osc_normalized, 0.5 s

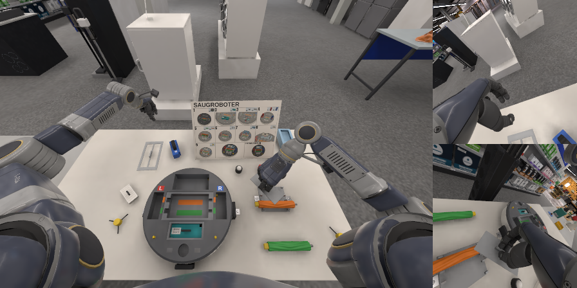R 319 -194 138, 0 0 -100, -63 78 0, 1, tips 15 39 124, 23 55 125, 6 55 125, -10 42 56, -22 42 51. L 681 324 168, 2 -9 -100, -98 -19 0, 32, tips 15 -23 125, 24 -70 125, 7 -70 125, -10 -40 66, -22 -39 60. Base. Head 0 52. Camera 109 0 666, 61 0 -79, 0 -100 0

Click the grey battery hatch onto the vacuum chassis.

[-0.305, 0.663, 0.029, -0.003, -0.003, 0.427, 0.99, 0.000, 0.000, 0.000, 0.000, 0.000, 0.000, 0.000, 0.000, 0.000, 0.000, 0.000, 0.000, 0.000, 0.000, 0.000, -0.060, -0.138, -0.004, -0.044, -0.017, 0.554, 0.33, 0.000, 0.000, 0.000, 0.000, 0.000, 0.000, 0.000, 0.000, 0.000, 0.000, 0.000, 0.000, 0.000, 0.000, 0.000, 0.000, 0.000, 0.000, 0.000, 0.000]
